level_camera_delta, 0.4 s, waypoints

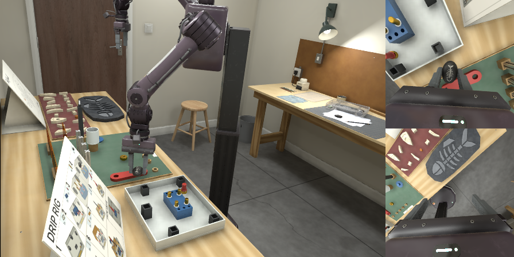R -363 262 1706, 0 100 0, 12 0 99, 110. L -152 583 962, -1 99 -12, -100 -1 5, 37. Base. Camera 655, 3 39 92, 100 -8 0

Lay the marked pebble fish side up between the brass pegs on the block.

R500500500 L620480401500443499463 B500500500
